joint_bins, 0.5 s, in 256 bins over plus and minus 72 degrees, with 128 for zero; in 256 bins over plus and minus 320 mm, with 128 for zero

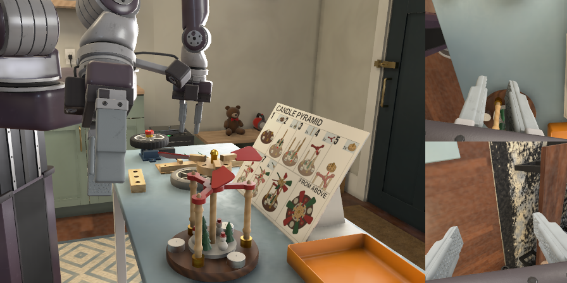R joints 32 -4 47 112 95 -18 17, 322 -439 304, 15 -47 -87, 48 -73 48, 94. L joints -11 24 14 138 15 8 -84, 282 136 235, -7 -2 -100, 99 16 -7, 27. Torso joints 855. Base. Camera 512 -824 459, -17 95 -26, 98 18 2

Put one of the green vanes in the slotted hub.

128 128 128 128 128 128 128 255 163 137 136 131 148 111 168 72 128 128 128 128
